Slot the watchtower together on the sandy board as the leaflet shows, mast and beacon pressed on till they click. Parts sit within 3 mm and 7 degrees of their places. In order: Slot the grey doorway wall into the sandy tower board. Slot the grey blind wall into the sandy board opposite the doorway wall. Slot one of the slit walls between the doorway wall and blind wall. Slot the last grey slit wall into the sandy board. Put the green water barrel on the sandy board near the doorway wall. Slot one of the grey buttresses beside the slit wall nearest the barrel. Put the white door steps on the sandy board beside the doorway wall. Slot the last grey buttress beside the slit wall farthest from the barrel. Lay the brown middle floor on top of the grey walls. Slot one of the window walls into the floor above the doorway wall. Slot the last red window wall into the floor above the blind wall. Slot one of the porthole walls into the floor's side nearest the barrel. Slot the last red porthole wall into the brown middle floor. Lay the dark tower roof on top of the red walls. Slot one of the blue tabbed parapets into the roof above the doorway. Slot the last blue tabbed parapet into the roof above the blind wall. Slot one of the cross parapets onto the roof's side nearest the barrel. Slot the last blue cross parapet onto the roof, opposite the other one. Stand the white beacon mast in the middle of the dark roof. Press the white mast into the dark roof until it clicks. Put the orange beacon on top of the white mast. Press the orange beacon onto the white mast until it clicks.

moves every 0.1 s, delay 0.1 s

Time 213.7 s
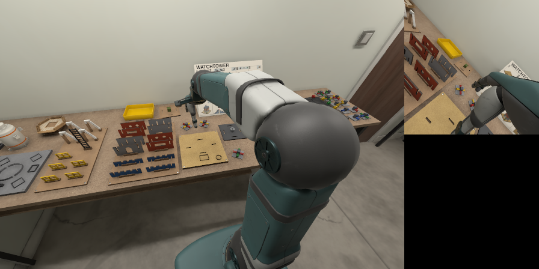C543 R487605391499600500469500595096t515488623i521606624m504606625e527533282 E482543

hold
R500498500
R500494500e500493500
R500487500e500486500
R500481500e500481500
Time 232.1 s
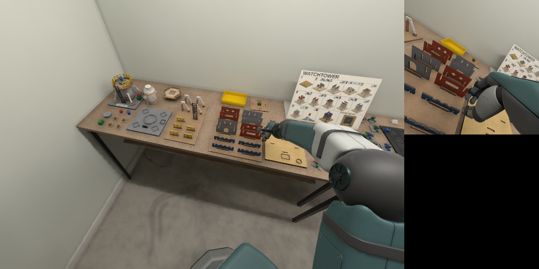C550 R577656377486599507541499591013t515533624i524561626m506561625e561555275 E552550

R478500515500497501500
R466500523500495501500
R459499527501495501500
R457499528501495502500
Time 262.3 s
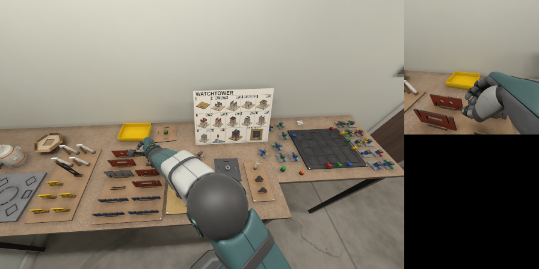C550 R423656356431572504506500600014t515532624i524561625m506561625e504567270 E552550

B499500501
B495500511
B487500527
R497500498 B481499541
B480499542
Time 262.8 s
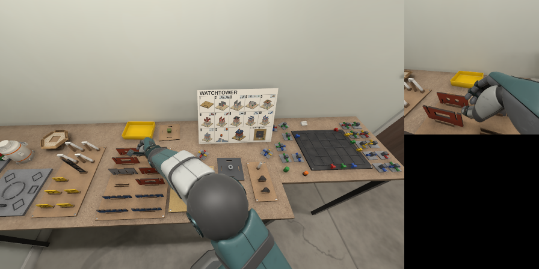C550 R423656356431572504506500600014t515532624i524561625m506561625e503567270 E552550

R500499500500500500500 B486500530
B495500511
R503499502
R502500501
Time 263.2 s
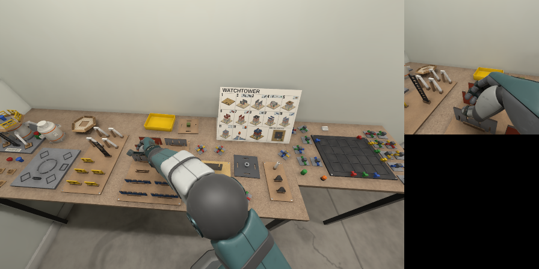C550 R423656356431572504506500600014t515532624i524561625m506561625e505567271 E552550

hold
hold
hold
R501502500
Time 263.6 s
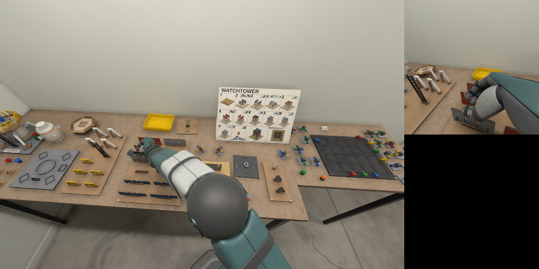C550 R423656356431572504506500600014t515532624i524561625m506561625e504567270 E552550

R500504500
R500505500
R501505500
R501504499
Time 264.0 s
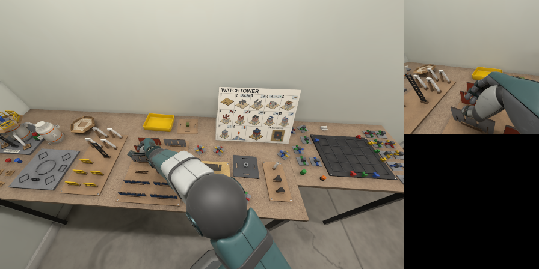C550 R423657356431572504507500600014t515532624i524561625m506561625e504568271 E552550

hold
R500500500
hold
R500501500
R500508499
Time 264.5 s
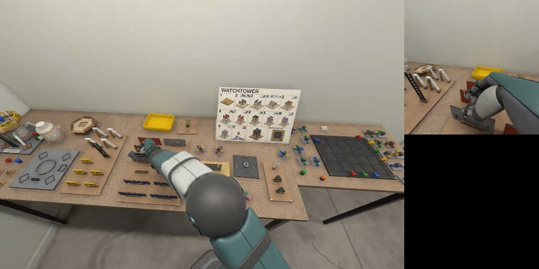C550 R423658356431572504507500600014t515532624i524561625m506561625e504568271 E552550

R500515499
R500518500
R500518500
R500516500
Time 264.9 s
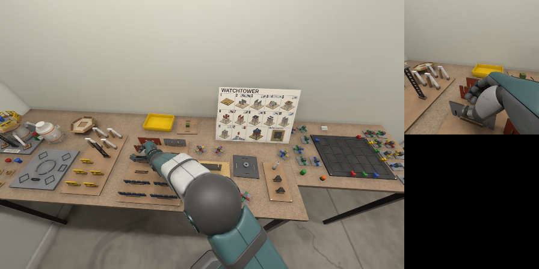C550 R423664356431572504506500600014t515532624i524561625m506561625e503571272 E552550

R500514500
R501508500
hold
hold
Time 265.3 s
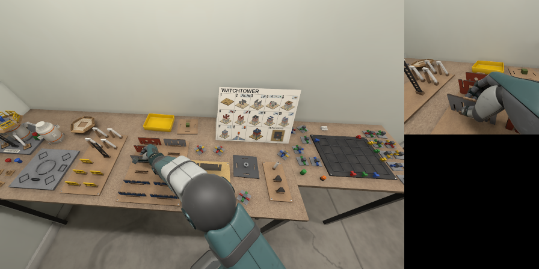C550 R423670356431572504506500600014t515532624i524561625m506561625e501575274 E552550

Rt500506500i500497501m500496501
hold
Ri500496500m500495500
Rt500505500i500494500m500494500
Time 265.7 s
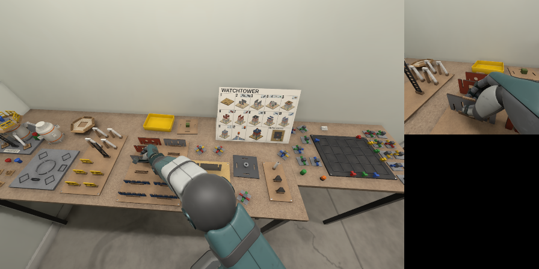C550 R424670356431572504507500600007t515537625i524559626m506558626e501575274 E552550

Rt500505500i500494500m500494500
Rt500505500i500494500m500497500
Rt501510497i499495498m500495497
Rt503528487i497488494m499487492
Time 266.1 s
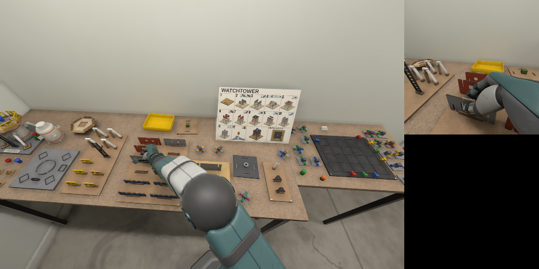C550 R424670356431572504507500600001t515538625i524554626m506555627e501575274 E552550

Rt506542474i495480489m498479487
Rt507545470i494477488m497477485
Ri494476487m496476484
hold
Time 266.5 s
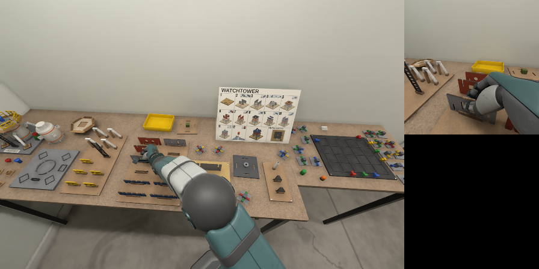C550 R424670356431572504507500600000t515542624i523554625m507554625e501575274 E552550

hold
R500491499
R499482499
R500475498
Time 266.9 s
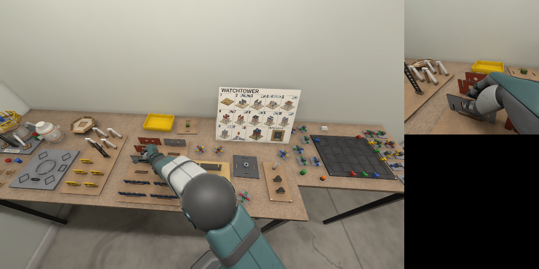C550 R424667356431572504507500600000t515542624i524554625m507554625e502573273 E552550

R501471497
R504474492
R508479485
R513478477500499500500
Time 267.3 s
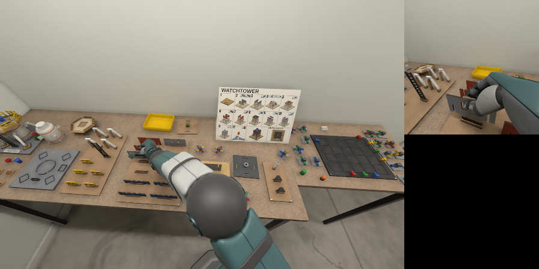C550 R425656354431572504506500600000t515542624i524554625m507554625e506564268 E552550

R516477472
R514481476500499500500
R509488483
R503494492
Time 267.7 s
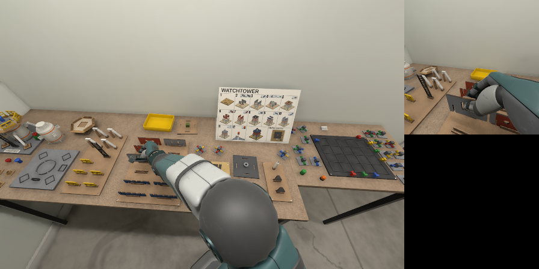C550 R431648345431572504506500600000t515542624i524554625m507554625e510555263 E552550

R500498497
R500500499
hold
hold
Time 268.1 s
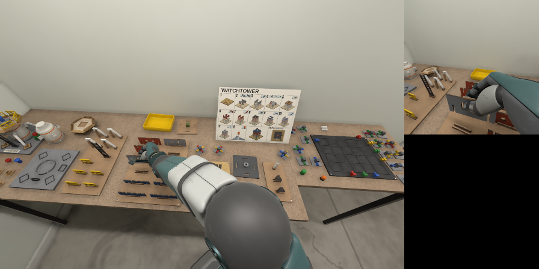C550 R432647342431572504505500600000t515542624i524554625m507554625e511553261 E552550

B497500497
B492500491
B486500485
B481500479
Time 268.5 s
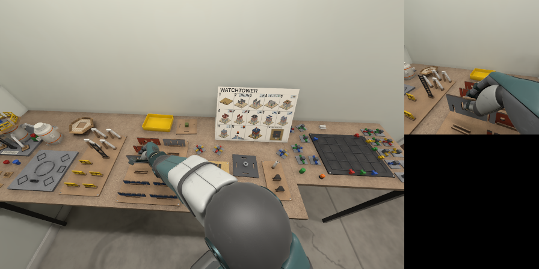C550 R432647342431572504505500600000t515542624i524554625m507554625e511553261 E552550

R500500500 B475501472
R501500500 B470501466
B465501462
B460502457
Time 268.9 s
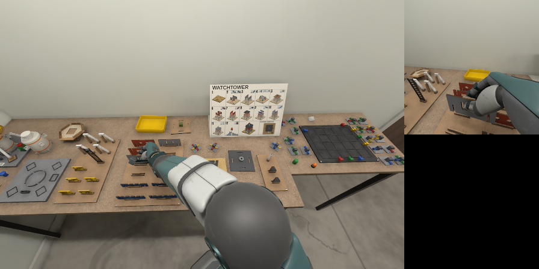C550 R432647342431572504505500600000t515542624i524554625m507554625e512553261 E552550

R500500500 B455502450
B451502447
R500500500 B447503442
B443503437
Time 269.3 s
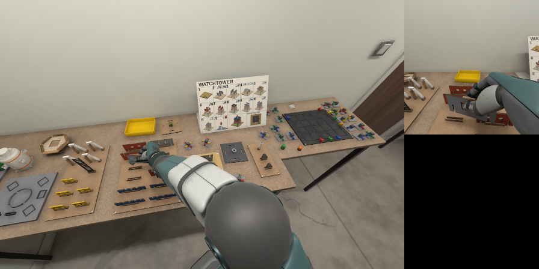C550 R432647343431572504505500600000t515542624i524554625m507554625e511553261 E552550

B439504434
R500500500 B436504431
B434505428
B431505425
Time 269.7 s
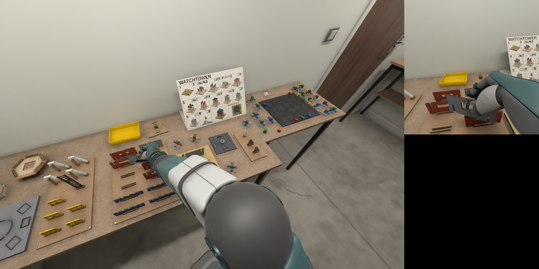C550 R432647343431572504505500600000t515542624i524554625m507554625e511553261 E552550

R500500500500500500500 B430505424
R500500500 B428505423
B427506420
B426506419
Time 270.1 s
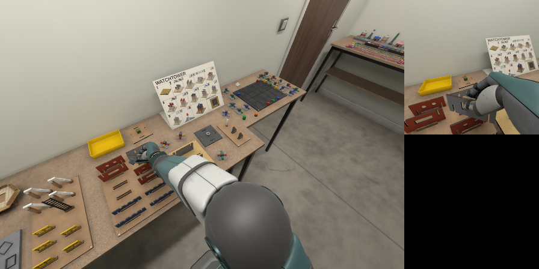C550 R432647343431572504505500600000t515542624i524554625m507554625e513553263 E552550

B426506421
B427506422
B428506422
B429506424
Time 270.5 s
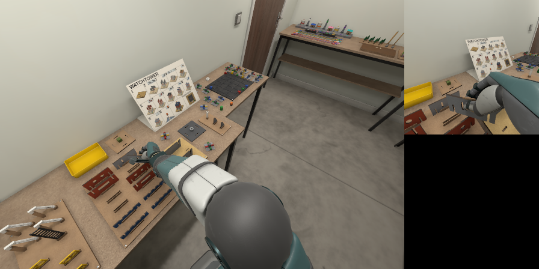C550 R432647343431572504505500600000t515542624i524554625m507554625e511553261 E552550

B430506425
B431505427
B434505431
B438505432
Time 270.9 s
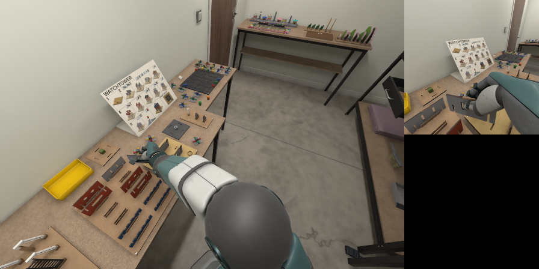C550 R432647343431572504505500600000t515542624i524554625m507554625e511553261 E552550

B442505436
B444504442
B447503447
R499500499 B452503452
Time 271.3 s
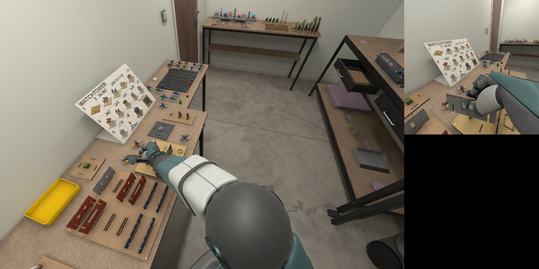C550 R432647343431572504505500600000t515542624i524554625m507554625e513553262 E552550

B457503455
B462502461
R500500500 B466502468
Rt508543471i494477488m497475484 B471501474
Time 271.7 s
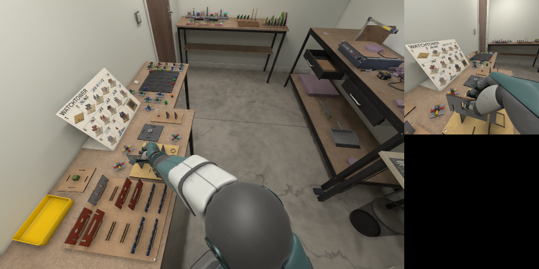C550 R432647343431572504505500600000t515542624i524554625m507554625e511553261 E552550

R500499500 B477501480
B483501486
R500500500 B488501489
B493501495
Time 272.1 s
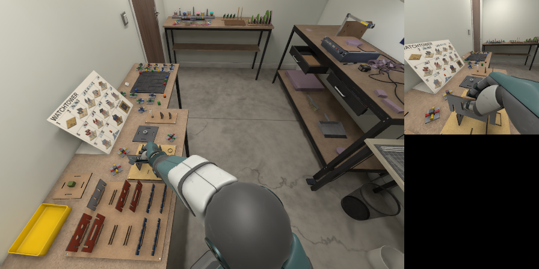C550 R432647342431572504505500600000t515542624i524554626m506554625e511553261 E552550

hold
hold
hold
hold
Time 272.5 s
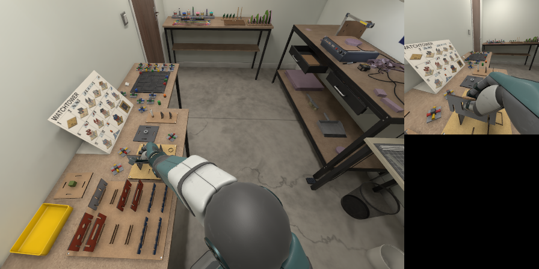C550 R432647342431572504505500600000t515542624i524554626m506554625e511553261 E552550

hold
hold
hold
hold
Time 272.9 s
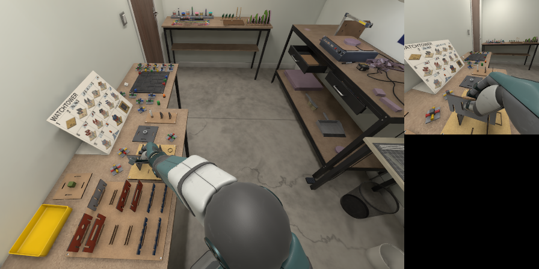C550 R432647342431572504505500600000t515542624i524554626m506554625e511553261 E552550

hold
R500505507501500500500
R500510513503500500500
R500512510
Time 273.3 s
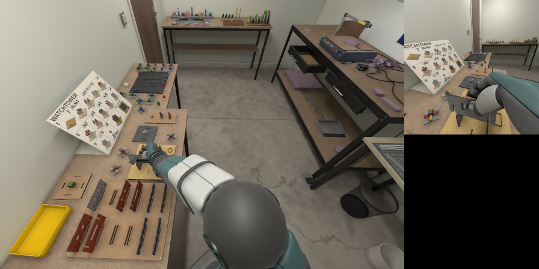C550 R431649345431572505505498600000t515542624i524554626m506554625e510556263 E552550

R501510504
R501505500
hold
hold
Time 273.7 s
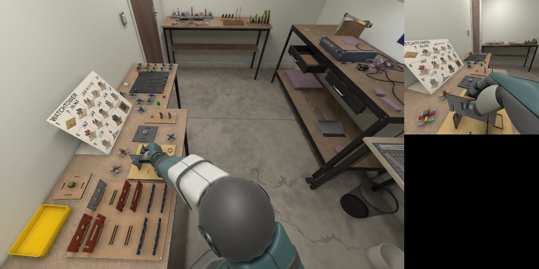C550 R432652346431572506505497600000t515542624i524554626m506554625e509557264 E552550

hold
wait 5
R500501500502500501500
R500503500503499501500
R500504500
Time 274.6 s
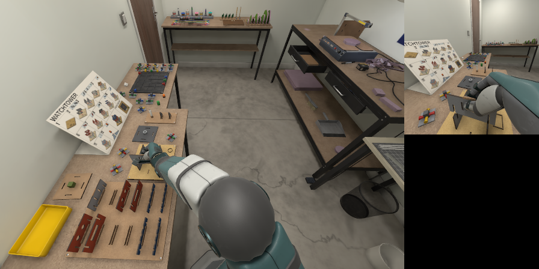C550 R432653346430571507505496600000t515542624i524554626m506554625e509558265 E552550

R500503500501500500500
R500502500t507543472
R500503500
R500504500
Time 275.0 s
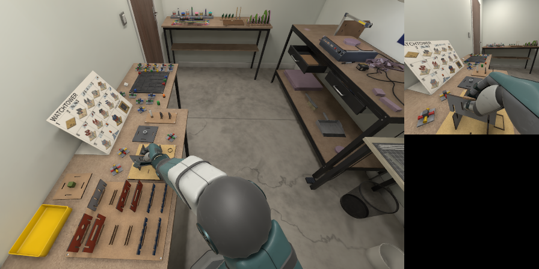C550 R431654346430571507505494600000t515542624i524554626m506554625e508559265 E552550

R500505499
hold
R500503500500500500500
hold
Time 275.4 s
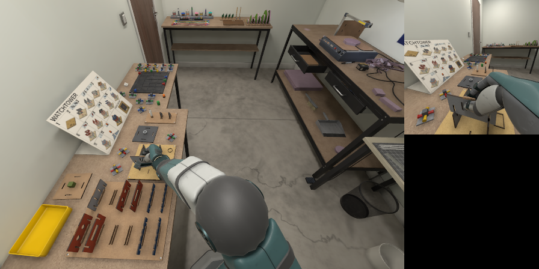C550 R431655346430571507505494600000t515542624i524554626m506554625e508559266 E552550

R500501500
R500502500
R499505500501500501500
R499508500502500501500
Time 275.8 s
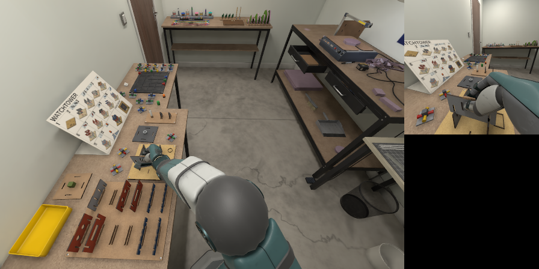C550 R432655347430571508505494600000t516542624i524554626m506553625e508559266 E552550

R499510500
R499509501
R499509501
R499508501
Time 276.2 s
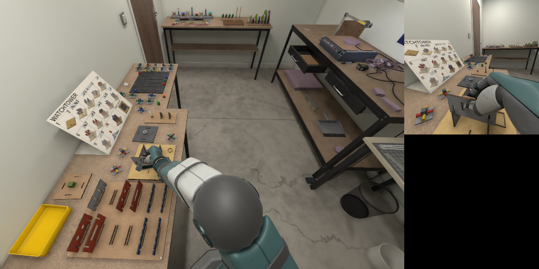C550 R431658347429570509505492600000t516542624i524554626m506553625e507561267 E552550

R499506501
R500504501
hold
hold
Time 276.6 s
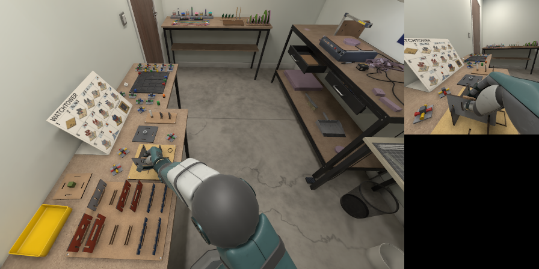C550 R431660347429570509505492600000t516542624i524554626m506553625e506562268 E552550

hold
R500502501501500501500t506543471i494476487
R500503501
R500503501501500501500
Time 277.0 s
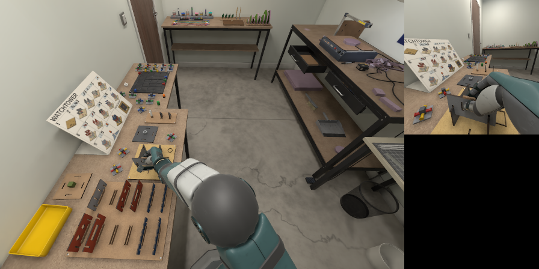C550 R431660347429569509505491600000t516542624i524554626m506553625e506563268 E552550

R500503501
R500503500
R500502500
R500502500
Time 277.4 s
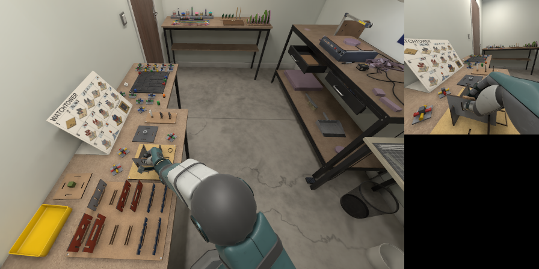C550 R432661347428569510505491599000t516542624i524554626m506553625e506564269 E552550

R500503500
hold
R500502499
R500502500
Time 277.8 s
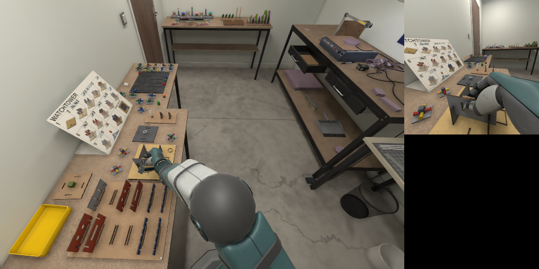C550 R432662347428569510505491599000t516542624i524554626m506553625e506564269 E552550

R499503500
hold
hold
R500500500t505543472
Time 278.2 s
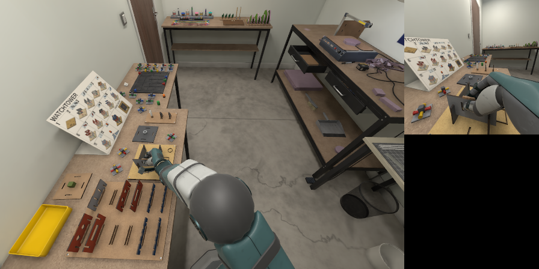C550 R432663347428569510505491599000t516542624i524554626m506553625e506564269 E552550

hold
hold
R500504500501500501500
R500507500501500502500
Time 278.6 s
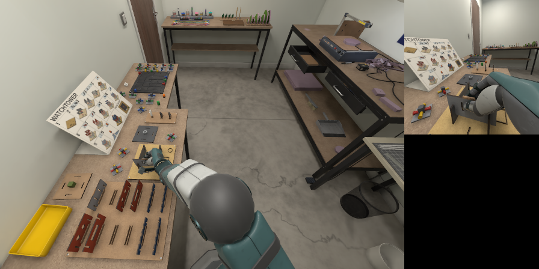C550 R432663347428569510505491599000t516542624i524554626m506553625e506564269 E552550

R499509500501500502500
R499511500
R498514500
R497516500
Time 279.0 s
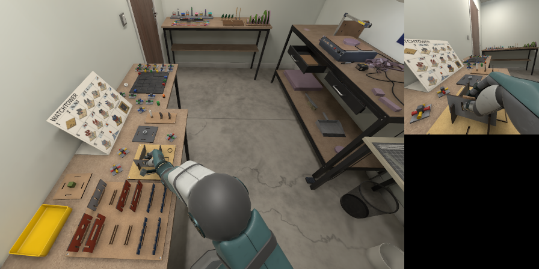C550 R431666347427567511506489599000t516542624i524554626m506553625e504567271 E552550

R498512501
R500508500
R500507500
R499507500
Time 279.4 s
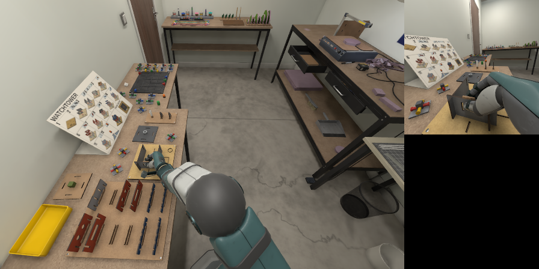C550 R431669347427567511505489599000t516542624i524554626m506553625e503569272 E552550

R498506500
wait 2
R498504501
R498502501t503534481i495481491m498482489
Rt500513496i498493498m500493497
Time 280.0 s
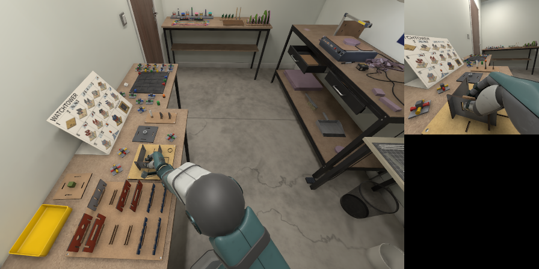C550 R431669347427567511505489599000t516542624i524554626m506553625e503569272 E552550

Rt500499500i500501500m500501500
R499502500t500497500i500503500m499503500
Rt500496499i500505500m499505500
Rt499492499i500509499m499509499
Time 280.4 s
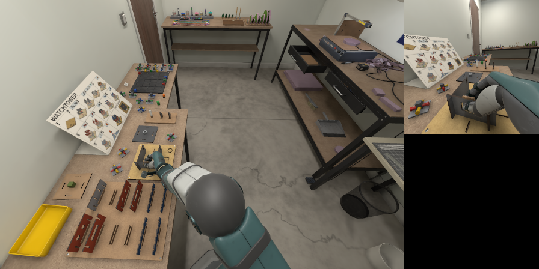C550 R431670347427568511505490599002t516538625i525556626m506555625e504569272 E552550

Rt499492500i499506500m500506500
Rt499495500i499502500
Rt500499500
Rt500501500m500499500
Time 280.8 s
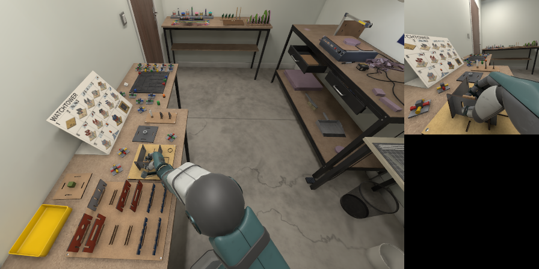C550 R431670347427567511505490599016t515531624i524562626m506562625e504569272 E552550

hold
hold
R500486500
R500472500500500499500
R501470503502497494500
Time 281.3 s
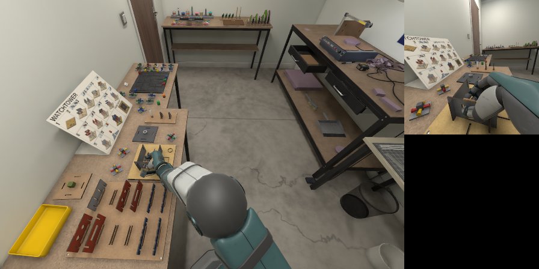C550 R431664347427568511505490599014t515532624i523561626m506561625e505565270 E552550

R501476506505494488500
R501486508506492486500
R501493508506492485500
R502497508506491485500
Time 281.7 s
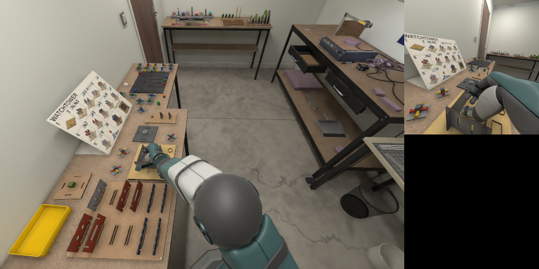C550 R432657350441580510492482598014t515532624i523561626m506561625e508561268 E552550

R502498509505491485500
R501498509505490485500
R501498508505490485500
R501498508505490485500
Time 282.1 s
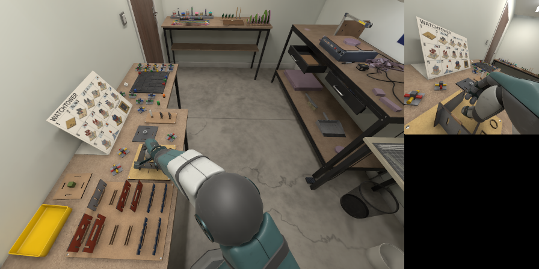C550 R433657354457590509475478594014t515532624i523561626m506561625e508562268 E552550

R501498508505489486500
R501499508505489486500
R502499507505489486500
R502499507505489486500
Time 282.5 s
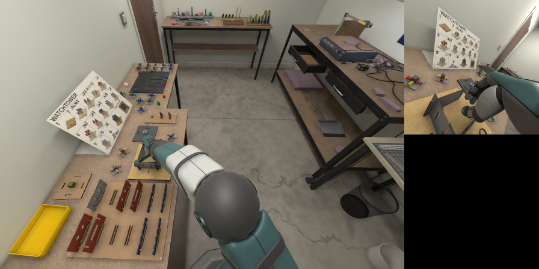C550 R435657358478597511453480586014t515532624i523561626m506561625e507564270 E552550

R501499508504488487500
R501499508504488487500
R502499508504488487500
R502499507504488487500
